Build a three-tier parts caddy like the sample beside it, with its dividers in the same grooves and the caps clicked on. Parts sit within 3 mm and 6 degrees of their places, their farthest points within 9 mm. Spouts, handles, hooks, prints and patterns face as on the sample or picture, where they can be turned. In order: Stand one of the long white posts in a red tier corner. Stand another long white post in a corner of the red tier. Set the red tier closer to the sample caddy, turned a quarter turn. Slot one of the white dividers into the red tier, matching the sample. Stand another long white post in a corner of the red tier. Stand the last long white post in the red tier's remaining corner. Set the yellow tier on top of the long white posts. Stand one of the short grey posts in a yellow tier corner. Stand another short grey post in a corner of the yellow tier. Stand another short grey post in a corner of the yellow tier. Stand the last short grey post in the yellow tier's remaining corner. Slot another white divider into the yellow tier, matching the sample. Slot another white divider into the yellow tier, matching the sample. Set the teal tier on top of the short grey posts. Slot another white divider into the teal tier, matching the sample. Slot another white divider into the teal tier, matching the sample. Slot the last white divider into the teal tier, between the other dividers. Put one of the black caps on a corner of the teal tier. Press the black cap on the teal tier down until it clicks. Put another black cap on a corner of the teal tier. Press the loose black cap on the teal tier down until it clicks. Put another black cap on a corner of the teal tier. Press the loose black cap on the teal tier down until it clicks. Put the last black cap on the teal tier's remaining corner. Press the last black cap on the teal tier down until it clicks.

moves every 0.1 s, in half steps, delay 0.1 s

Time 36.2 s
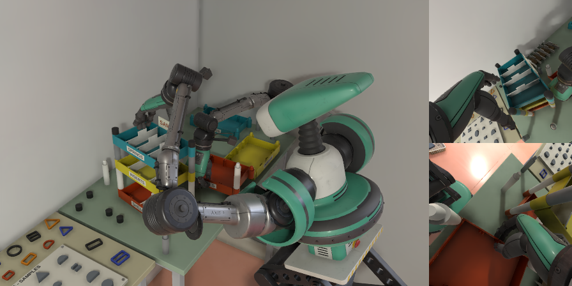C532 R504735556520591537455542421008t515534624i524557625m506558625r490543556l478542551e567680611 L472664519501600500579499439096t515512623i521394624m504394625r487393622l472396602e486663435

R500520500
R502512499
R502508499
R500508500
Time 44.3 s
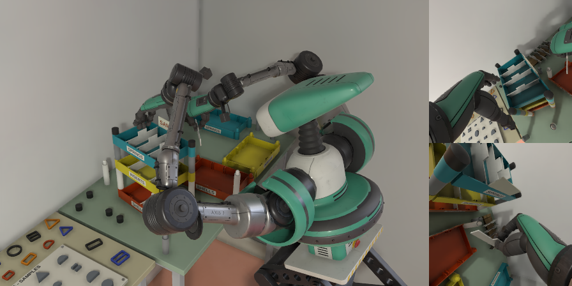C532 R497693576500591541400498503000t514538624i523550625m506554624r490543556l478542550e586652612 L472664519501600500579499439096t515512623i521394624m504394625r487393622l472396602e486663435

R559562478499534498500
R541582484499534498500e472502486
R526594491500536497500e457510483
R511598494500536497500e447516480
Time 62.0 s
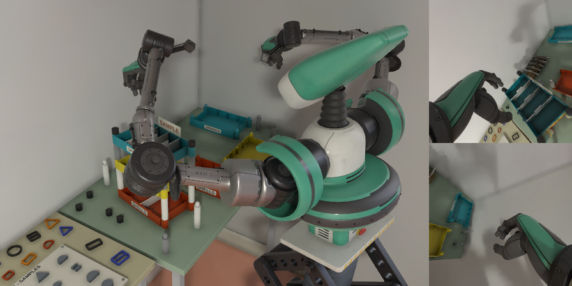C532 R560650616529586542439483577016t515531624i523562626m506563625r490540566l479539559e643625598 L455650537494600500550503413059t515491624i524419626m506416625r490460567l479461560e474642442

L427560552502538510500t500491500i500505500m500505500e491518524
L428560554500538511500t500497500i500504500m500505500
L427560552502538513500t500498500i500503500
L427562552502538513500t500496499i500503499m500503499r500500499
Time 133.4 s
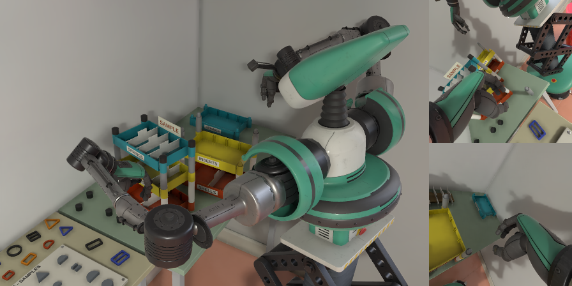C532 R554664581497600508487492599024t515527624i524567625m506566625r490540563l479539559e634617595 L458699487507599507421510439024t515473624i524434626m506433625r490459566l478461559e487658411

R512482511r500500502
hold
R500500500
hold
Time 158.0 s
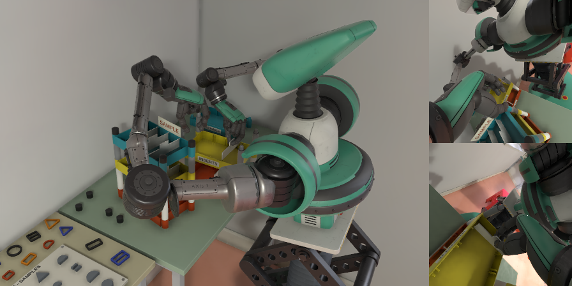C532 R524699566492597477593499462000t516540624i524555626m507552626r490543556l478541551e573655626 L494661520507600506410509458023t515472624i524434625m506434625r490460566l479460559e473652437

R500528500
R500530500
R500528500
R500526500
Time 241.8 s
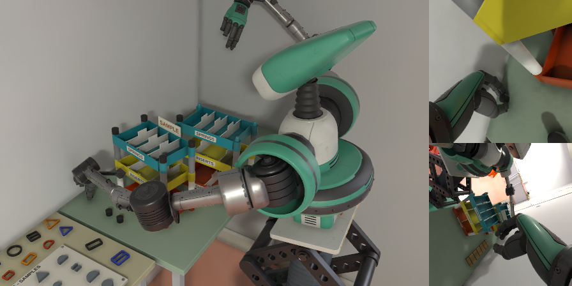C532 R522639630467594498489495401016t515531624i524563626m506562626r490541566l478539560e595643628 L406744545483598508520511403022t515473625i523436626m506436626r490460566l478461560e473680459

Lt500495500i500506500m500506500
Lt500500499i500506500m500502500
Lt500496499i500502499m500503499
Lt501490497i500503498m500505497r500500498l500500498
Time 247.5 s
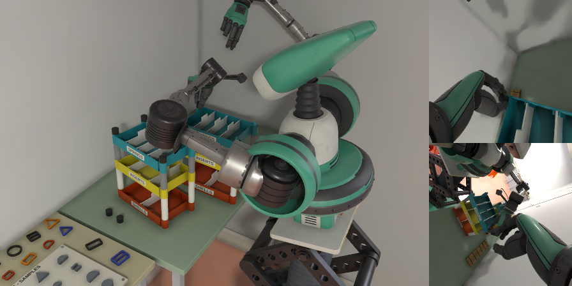C532 R522639630467594498489495401016t515531624i524563626m506562626r490541566l478539560e595643628 L495681597480597512520516403014t515469624i524441625m506440626r490457556l478458551e479641489

Lt500501500i500499500
L500498500t500502500i500498500m500498500
L500494500t500502500i500497500m500498500
L500480497t500505500i500493500m500493500r500501501l500501501
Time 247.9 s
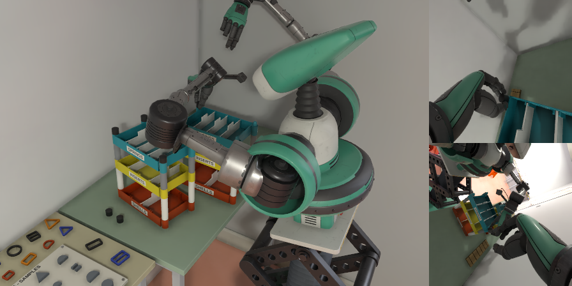C532 R522639630467594498489495401016t515531624i524563626m506562626r490541566l478539560e595643628 L495681597480597512520516403018t515472624i524440625m506438626r490457556l478458551e479641489

L501466496500502497500i500493500r500500503l500500503
L500468497497502492500t500502500m500495499r500501504l500501503
L497484500491502486500r500503505l501502506
L496494502488500481500r500502506
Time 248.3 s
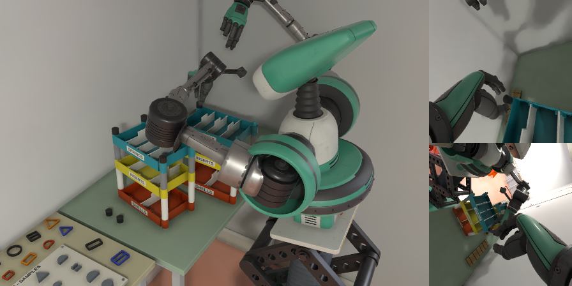C532 R522639630467594498489495401016t515531624i524563626m506562626r490541566l478539560e595643628 L495676597482598511519515403029t514476624i524432625m506432626r490458559l478459553e479639488

L496498502487500479500l500500503
L499500501488502481500m500501500r500499503l500500502e505502510
L499502501490502485500r500500502
L499500501495500490500
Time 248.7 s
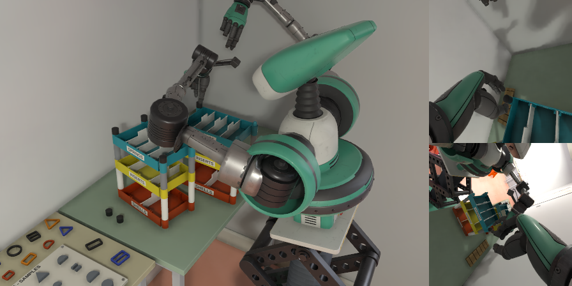C532 R522639630467594498489495401016t515531624i524563626m506562626r490541566l478539560e595643628 L495676597497600502519502402029t514475625i524432625m506431625r490460565l478461559e480640491

L500498500498500496500l501500501
hold
hold
L501502499t501496500i500503500m500502500
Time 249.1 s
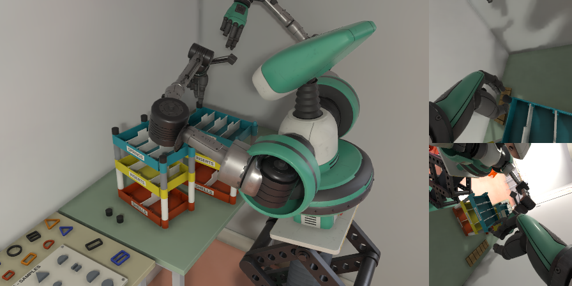C532 R522639630467594498489495401016t515531624i524563626m506562626r490541566l478539560e595643628 L495676597500600500519500402029t514475625i524432625m506432625r490460566l479461560e480641491

L501504499497500500500t501494500i500505500m500505500
hold
Lt500495500i500505500m500505500
Lt500496500i500505500m500505500
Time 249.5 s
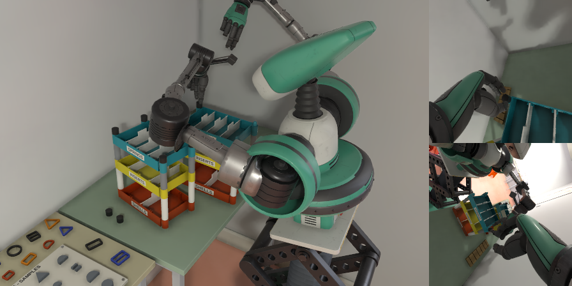C532 R522639630467594498489495401016t515531624i524563626m506562626r490541566l478539560e595643628 L495677597500600499519499402017t515469625i524437625m506437625r490460566l479461560e480641492

L500500497t500496500i500505500m500505500
L499502499t500495500i500505500m500505500
L500502500t500495500i500504500m500504500
L500504500t500495498i499503499m500502499
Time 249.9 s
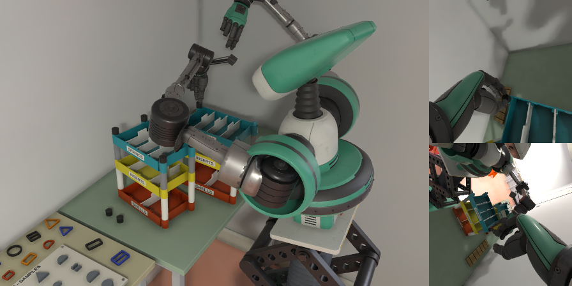C532 R522639630467594498489495401016t515531624i524563626m506562626r490541566l478539560e595643628 L495677597500600499519499402006t515464625i524443625m506443625r490460566l479461560e480641492

L501504499t501486495i498507497m499507497r500499498l500500498
L500510500t500497499i499502499m500502499r500500499l500500499
L500514500t500493498i500504499m500504499r500500498l500500498
L500522500497500500500t501493498i500504499r500500497l501500497
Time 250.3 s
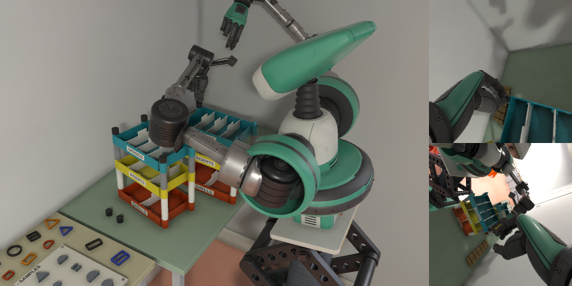C532 R522639630467594498489495401016t515531624i524563626m506562626r490541566l478539560e595643628 L495678597500600500519500402000t515457623i523447624m506448623r490460565l479461558e480642492

L501530499496500499500t500501501i500499501m500498502
L499536499t500499500i499500500m500498501r500500497
L499540499493500499500r500499497l500499498
L499540499493500499500
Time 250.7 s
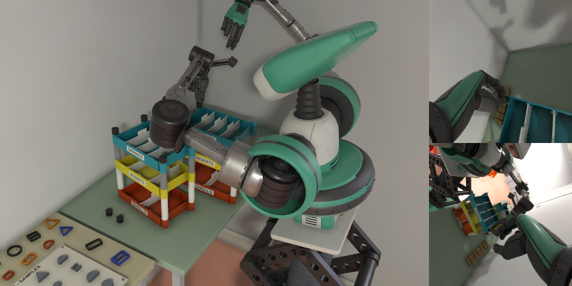C532 R522639630467594499489495401016t515531624i524563626m506562626r490541566l478539560e595643628 L496678597500600500519500402000t515457623i523446624m506448623r490460561l479461556e480642492

Li500501500
L496540499
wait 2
L496542499
L497546497
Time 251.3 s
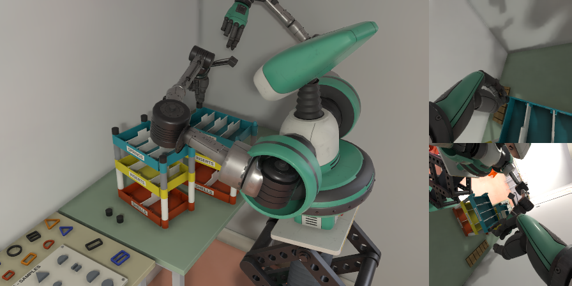C532 R522639630467594499489495401016t515531624i524563626m506562626r490541566l478539560e595643628 L496678597501600499519499402000t515457622i523446624m506448622r490459560l479460554e480642493

hold
hold
L496504499497500500500
L491468497500500500500t501505501i500496501m500494502r500500502l500500501
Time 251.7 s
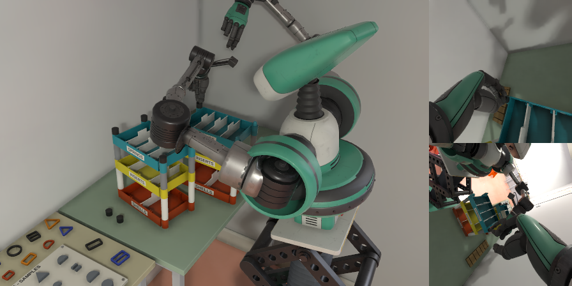C532 R522639629467594499489495401016t515531624i524563626m506562626r490541566l478539560e595643628 L496678597500600499519499402000t515457622i523446624m506448622r490459560l479460554e480642492

L481458488501502501500t500515502i501487502m500485503r500501504l500500503
L471466470501506501500t500521502i500483501m500481502r500501505l500500503e488486466
L455482443500510500500t500518501i500485500r500501505l500500503
L434484427500514500500r500500502
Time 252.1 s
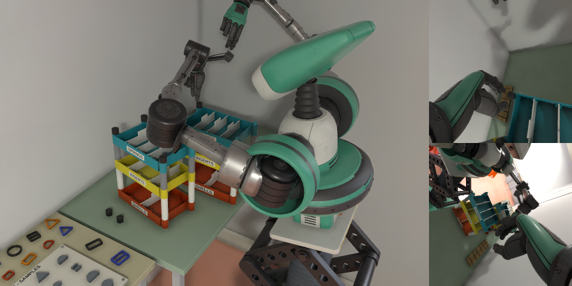C532 R522639630467594498489495401016t515531624i524563626m506562626r490541566l478539560e595643628 L491673593500600499517499401026t515473625i524432626m506431626r490460564l478460557e479640489

L423486419499518499500r500500501
L417486416499518499500l500501501
L417484416499518499500e481514424
L419484414500518500500
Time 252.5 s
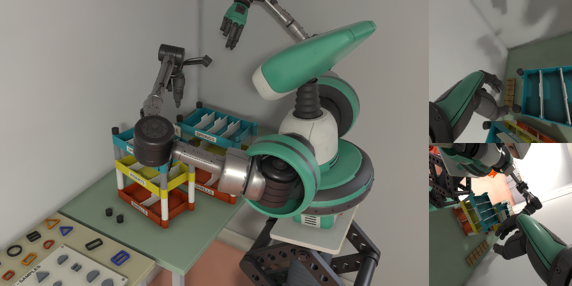C532 R521639630467594498489495401016t515531624i524563626m506562626r490541566l478539560e595643628 L474669574500600499504499400038t515480625i523427625m506427626r490460566l478460559e472645470

L421484414500518500500l501500501
L421486414500516500500
L419484414499516499500
L417484416499518499500e500502456
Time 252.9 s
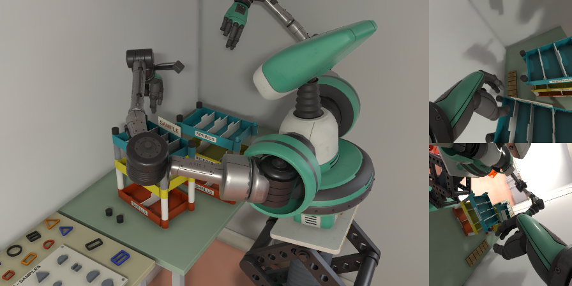C532 R522639630467594498489495401016t515531624i524563626m506562626r490541566l478539560e595643628 L460666559500600500493500400038t515480625i523427625m506427626r490460566l479461560e471647460

L419484417497518500500e502500466
L420484416499518501500e502500472
L424488417499516501500
L427494423500516500500
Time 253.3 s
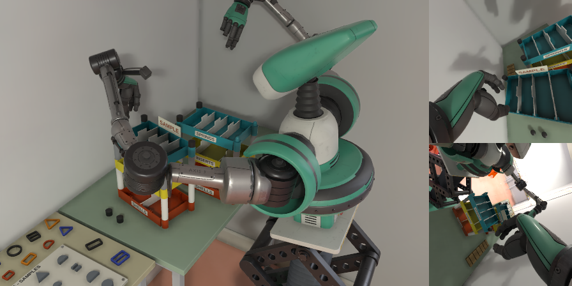C532 R522639630467594498489495401016t515531624i524563626m506562626r490541566l478539560e596642628 L444663542500600500480500402038t515480625i523427625m506427626r490460566l479461560e471648453

L436508434499514499500
L445526442499514499500
L456548453499512501500
L466568463499514501500
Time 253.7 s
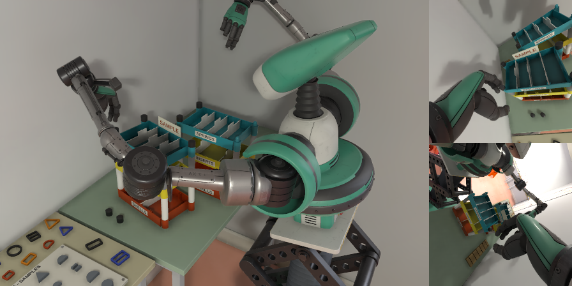C532 R522639630467594498489495401016t515531624i524563626m506562626r490541566l478539560e595643628 L431666528501600500471500404038t515480625i523427625m506427626r490460566l479461560e471650450

L478592477499516501500e500534486
L488608489500516500500e500540489
L496618496500516500500e500546492
L499616499500518500500e503544497
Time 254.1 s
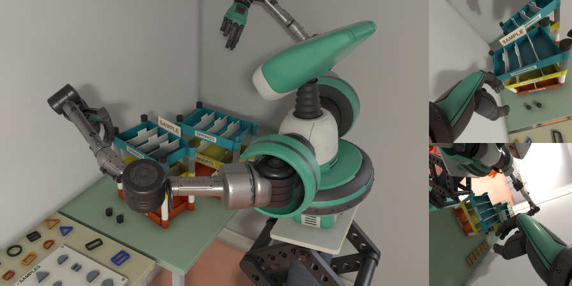C532 R521639630467594498489495401016t515531624i524563626m506562626r490541566l478539560e595643628 L427688524501600500459500409038t515480625i523427625m506427626r490460566l479461560e471659447

L501618499500518500500
L501616501500518500500
L501620501500516500500
L500618500500516500500
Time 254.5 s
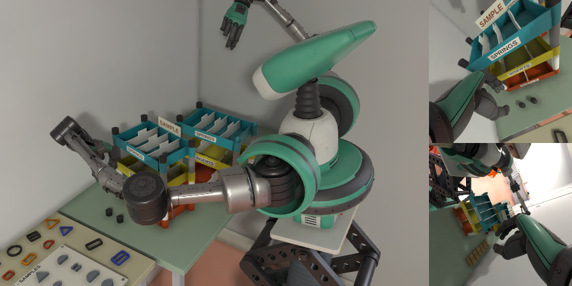C532 R522639630467594498489495401016t515531624i524563626m506562626r490541566l478539560e595643628 L427709524501600500449500414038t515480625i523427625m506427626r490460566l479460560e471666449

L500614500500516500500
L501606499500516500500
L501584499500512503500e505524524
L500556500500506503500e503514517
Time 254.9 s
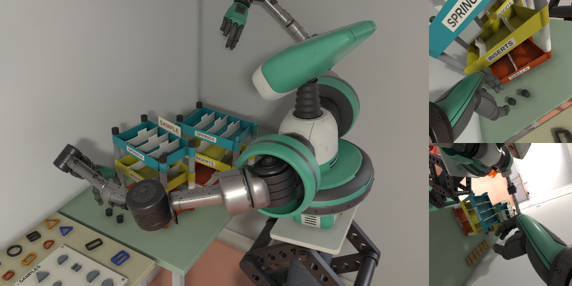C532 R521639630467594498489495401016t515531624i524563626m506562626r490541566l478539560e595643628 L427732524501600499440500420038t515480625i523427625m506427626r490460566l479460560e472676454

L500526500e500506508
hold
L500500500500500500500
L500498500
hold
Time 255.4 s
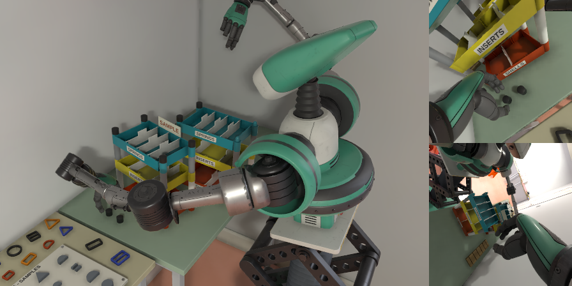C532 R522639630467594498489495401016t515531624i524563626m506562626r490541566l478539560e595643628 L427737524500600500439500421038t515480625i523427625m506427626r490460566l479460560e473678456

L500500500t500497500i500503500m500504500
L499514501t500494500i500505500m500506500
L499528501m500506500
L499530501t500495500i500505500m500506500
L499520501t500496500i500505500m500506500
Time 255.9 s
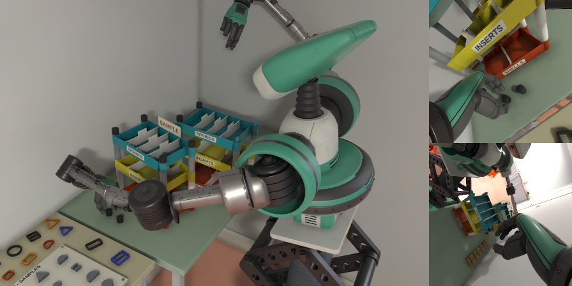C532 R522639630467594498489495401016t515531624i524563626m506562626r490541566l478539560e595643628 L427740524500600499439500421029t515475625i523431625m506432626r490460566l479460560e473679458

Lt500496500i500505500m500506500
Lt500495500i500505500m500506500
Lt500495500i500505500m500506500
Lt499500500i500505500m500501499
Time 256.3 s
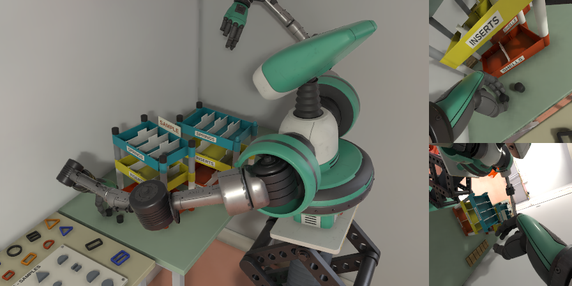C532 R522639630467594498489495401016t515531624i524563626m506562626r490541566l478539560e595643628 L427743524500600500439500421018t516471625i523437625m506439626r490460566l479460560e473680459

L500500500t499498500i500501500m500503499
L500498500500502500500t500492498i500502499m500505498l500500499
L500482500t501485496i499503498m500507497r500500497l500500497
L500460500t501484495i499505498m500507497
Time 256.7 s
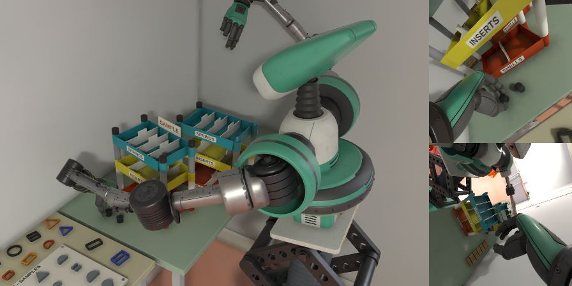C532 R522639630467594498489495401016t515531624i524563626m506562626r490541566l478539560e595643628 L427743524500600500438500421016t515471625i524439626m506440626r490460566l479460560e473680459

L500428500500504500500i499506498m500508496r500500497
L501404499501508499500r500500497l501500498
L501388501501510499500r500500497l501499498e489452495
L500384500500510500500t501485495i499507498m499509496r500500497l501499498
